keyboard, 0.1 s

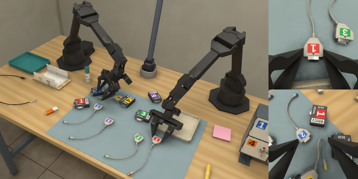R -132 771 917, -47 86 -19, -43 -4 90, 66. L 137 816 689, -30 86 -42, -81 0 58, 40. Camera 828, 3 62 78, 100 -4 0

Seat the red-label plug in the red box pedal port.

L> x10
